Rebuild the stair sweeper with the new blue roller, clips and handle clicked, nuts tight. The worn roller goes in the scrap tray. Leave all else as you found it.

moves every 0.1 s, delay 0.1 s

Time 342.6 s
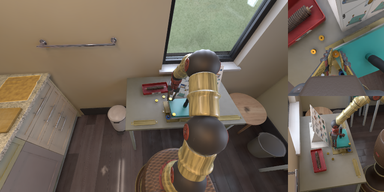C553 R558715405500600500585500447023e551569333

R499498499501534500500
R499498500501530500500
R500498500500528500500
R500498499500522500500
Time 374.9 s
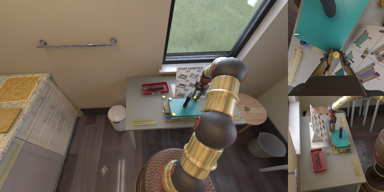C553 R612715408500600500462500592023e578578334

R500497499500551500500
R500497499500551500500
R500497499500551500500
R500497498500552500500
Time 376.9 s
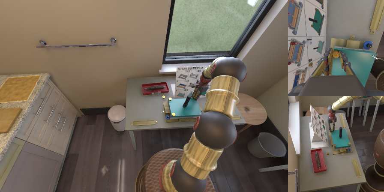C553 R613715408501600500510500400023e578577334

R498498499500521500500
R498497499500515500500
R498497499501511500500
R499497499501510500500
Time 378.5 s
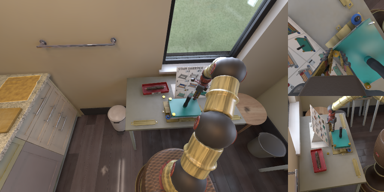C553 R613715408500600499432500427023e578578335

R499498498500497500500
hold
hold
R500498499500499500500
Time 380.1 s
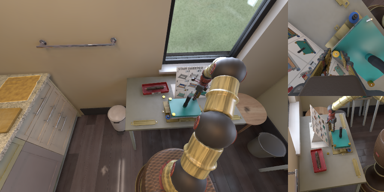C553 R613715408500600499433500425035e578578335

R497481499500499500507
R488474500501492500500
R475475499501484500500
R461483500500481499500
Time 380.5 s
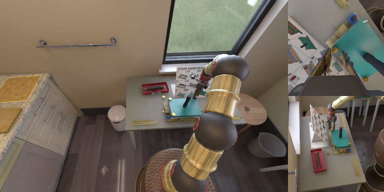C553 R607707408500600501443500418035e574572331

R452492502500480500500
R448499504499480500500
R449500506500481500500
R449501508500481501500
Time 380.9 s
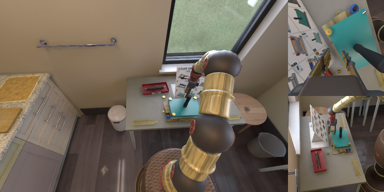C553 R587705410501600500469501405042e564568332

R450500510500480501500
R450500513500480500500
R451501516500481500500
R453506518500481501500
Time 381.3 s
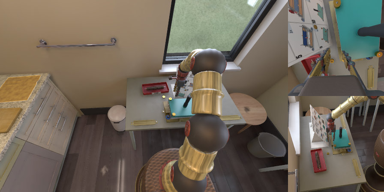C553 R565706416501600500498500400042e553570335

R457513518500480501500
R465524514500480501500
R474532510501481501500
R485534505501481501500
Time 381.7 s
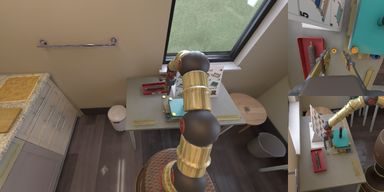C553 R550717423500600500528499404042e547578343

R493529502501481501500
R498520500501481500500
R500512499501479500500
R500504499500471500500
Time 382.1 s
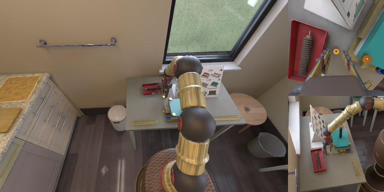C553 R548727423500600500555500417042e546584346

R500500499500463500500
R500498499501460500500
R500498498500459500500
R500498499500458500500
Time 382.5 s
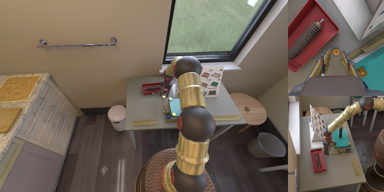C553 R548727423500600500592500461042e546585347

R499499499500461500500
R500499499500476500500
R500498499500491500500
hold
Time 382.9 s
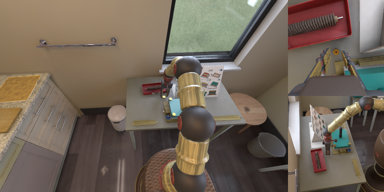C553 R548727423500600500600500498042e546585347

hold
hold
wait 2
R499505499
R499512498500501500474
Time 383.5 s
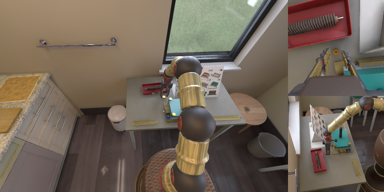C553 R548728424500600500600500497042e546585347

R499514498
R500510499
hold
R500500498
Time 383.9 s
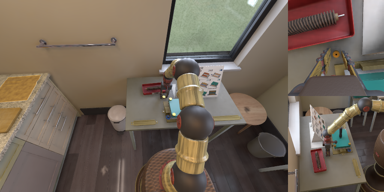C553 R548733423500600500600500497034e546589348

hold
hold
hold
hold
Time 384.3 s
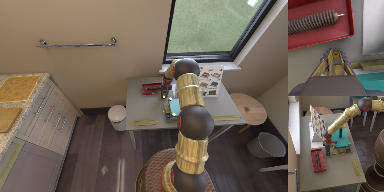C553 R548733423500600500600500497023e546589349

R500488499500496500500
R501476499500492500490
R504460498501490500500
R509451497500489500500
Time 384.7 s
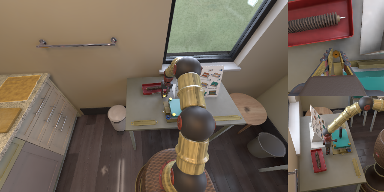C553 R549724423500600500600500506023e546583345

R519448497500488500500
R528452497499488500500
R539461496499488500500
R546471494499488499500
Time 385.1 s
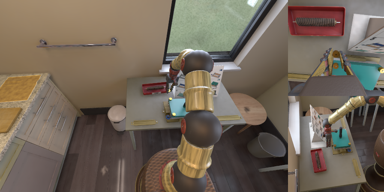C553 R561705422499600500597501524023e552572338

R551481493500488499500
R553486492500488499500
R553490486500488500500
R551491479500488500500
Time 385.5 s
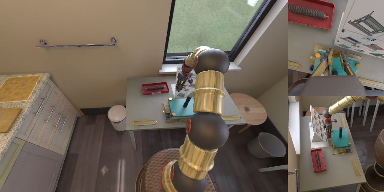C553 R583699419499600500591501541023e562569334

R546490471500489499500
R540490464500489499500
R533490457500488499500
R528491452500488499500
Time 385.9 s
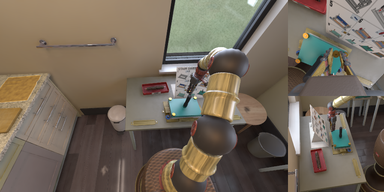C553 R601696404499600501582501557023e570563325

R522492449499488499500
R518494448499488499500
R516500449499488499500
R515507451499488500500
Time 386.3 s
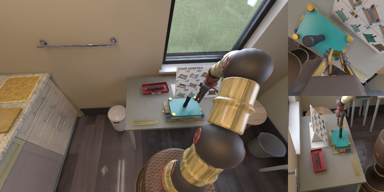C553 R610694383500600501571500571023e572556313

R511515462499488500500
R507521475499489500500
R503519488499489499500
R500513495500489499500
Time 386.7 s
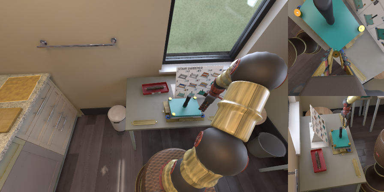C553 R613702372499600500557501582023e575557311

R499504498500493500500
hold
hold
R500498499
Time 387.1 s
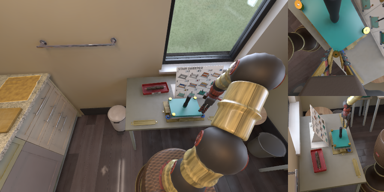C553 R614704371499600499552501585023e576557311

hold
hold
R499499499
hold
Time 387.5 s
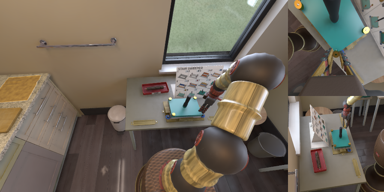C553 R614704371499600499552501585023e576558311

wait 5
R500499499
R500501498
R501503498
R501504498
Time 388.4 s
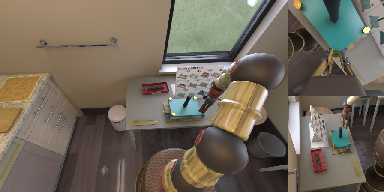C553 R614705371499600499552501585023e576558312

R501504498
R500503497
R500503497
R500503497
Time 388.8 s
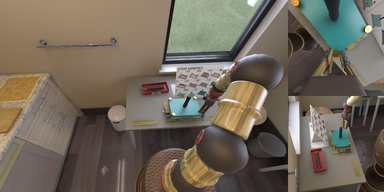C553 R614707371499600499552501585023e577559312

R500503498
R500503499
R500503499
R499503499
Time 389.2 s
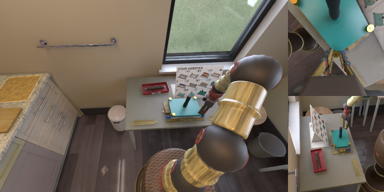C553 R615710370499600499552501585023e578561313

R499503499
R499504499
R500504499
R500504499
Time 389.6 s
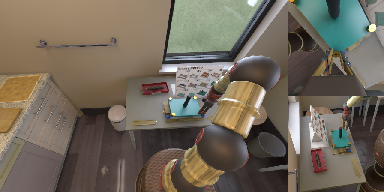C553 R615712370499600499552501585023e579562314

R499503499
R499503499
R499503499
R499503499
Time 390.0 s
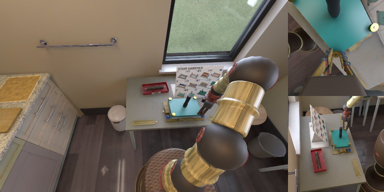C553 R615714370499600499552501585023e579563315

R499498499
hold
hold
hold
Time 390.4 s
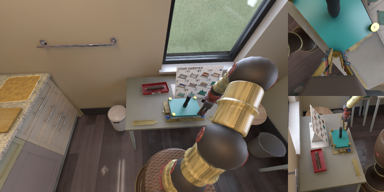C553 R615714370499600499552501585023e579563315

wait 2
R499498499500516500500
R499499499500534500500
R499499499500544500500
R499499499500548500500
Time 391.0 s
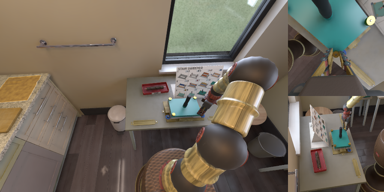C553 R615714371499600500577501564023e579563315

R499499499500550500500
R499499499500551500500
R499499498500551500500
R498499499500551500500
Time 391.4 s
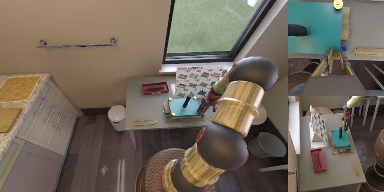C553 R615714371499600500600501494023e579563315

R498499499500551500500
R498499499500551500500
R498499499500551500500
R498499499500551500500
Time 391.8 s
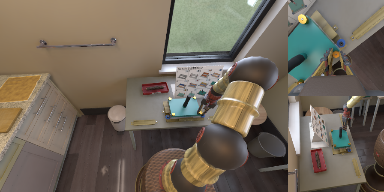C553 R615714371500600500568500427023e579563315

R498499499500551500500
R498499499500551500500
R498499499500551500500
R498499499500551500500
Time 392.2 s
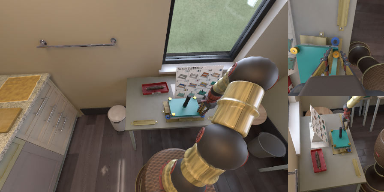C553 R615714371500600500499500400023e579563315

R498499500500551500500
R498499500500551500500
R498499500500551500500
R498499500501551500500
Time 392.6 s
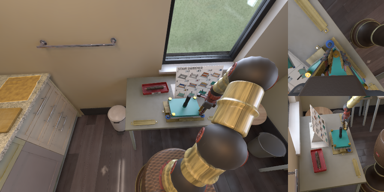C553 R615715371500600500430500429023e579563316

R498499500501550500500
R498499500500550500510
R499499500500551500500
R499499500501548500500
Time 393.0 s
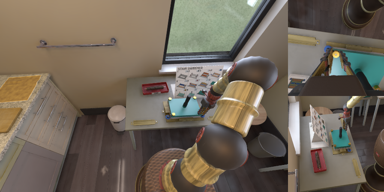C553 R614715371500600499400500496023e579563316

R499499500501530500500
R499499499501507500500
R499498499500479500500
R500497498500456500500
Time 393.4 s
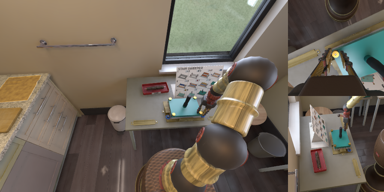C553 R615715370500600500404500526033e579563315

R500498499500446500500
R500498499500445500500
R499498499500445500500
R499498499500444500500
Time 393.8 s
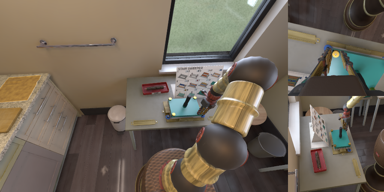C553 R615715370500600500413500450033e579563315

R499498498500444500500
R500498498500445500500
R500498499500445500500
R499499499500445500500
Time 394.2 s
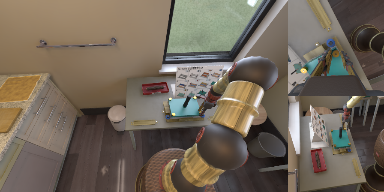C553 R615715370500600500478500402033e579563315

R499499499500445500500
R499498499500444500500
R500498499500444500500
R500498499500445500500
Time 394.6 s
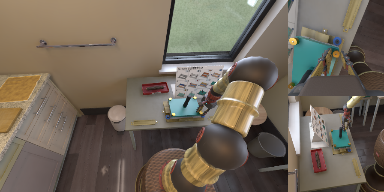C553 R615715370500600500558500418033e579563315

R499498498500445500500
R499498499500445500500
R499498499500445500500
R499498499500444500500
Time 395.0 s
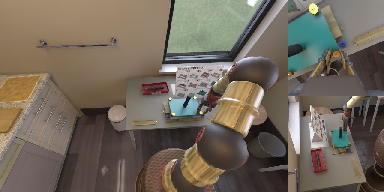C553 R615715370500600500599500487033e579563315

R500498499500444500500
R500498499500445500500
R499499499500445500500
R499499499501445500500
